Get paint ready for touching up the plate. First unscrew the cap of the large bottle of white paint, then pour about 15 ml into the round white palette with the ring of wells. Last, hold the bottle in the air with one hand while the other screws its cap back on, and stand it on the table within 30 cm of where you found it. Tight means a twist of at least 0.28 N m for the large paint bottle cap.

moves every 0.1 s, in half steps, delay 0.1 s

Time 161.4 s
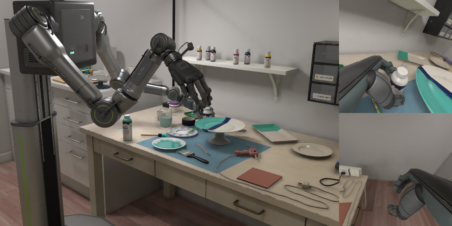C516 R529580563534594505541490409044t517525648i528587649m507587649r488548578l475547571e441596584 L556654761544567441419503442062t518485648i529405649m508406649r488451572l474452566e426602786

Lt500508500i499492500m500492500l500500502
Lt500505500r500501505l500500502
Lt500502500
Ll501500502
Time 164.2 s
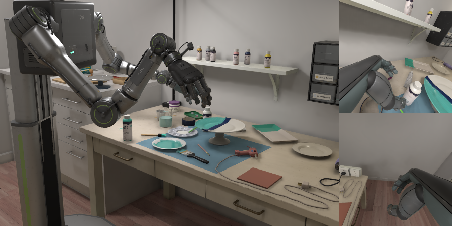C516 R529580563534594505541490409044t517525648i528587649m507587649r488548578l475547571e441596584 L541633781544567441419502442076t518491648i528397649m508398649r488453578l474454571e412581811

hold
hold
hold
hold
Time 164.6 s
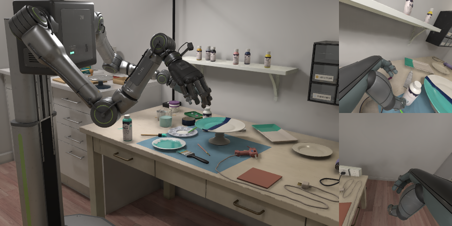C516 R529580563534594505541490409044t517525648i528587649m507587649r488548578l475547571e441596584 L541633781544567441419502442076t518491648i528397649m508398649r488453578l474454571e412581811

hold
hold
hold
hold
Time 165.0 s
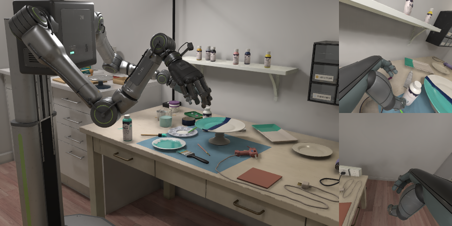C516 R529580563534594505541490409044t517525648i528587649m507587649r488548578l475547571e441596584 L541633781544567441419502442076t518491648i528397649m508398649r488453578l474454571e412581811

hold
hold
hold
hold
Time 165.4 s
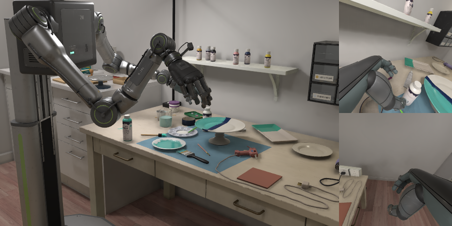C516 R529580563534594505541490409044t517525648i528587649m507587649r488548578l475547571e441596584 L541633781544567441419502442076t518491648i528397649m508398649r488453578l474454571e412581811

done
